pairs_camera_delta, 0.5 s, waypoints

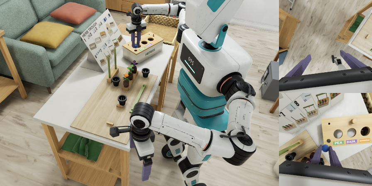R -26 -334 1636, -4 72 69, 86 -33 39, 28. L -3 249 868, -4 71 70, -32 -67 67, 128. Base. Camera 1874, 4 -71 -70

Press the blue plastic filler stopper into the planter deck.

R: position x=+0 y=+3 z=+39 rotation rx=+0.5 ry=-0.1 rz=+0.1 grip=-28 | L: position x=+0 y=+0 z=+0 | base forward=+0 left=+0 turn_left=+0.0
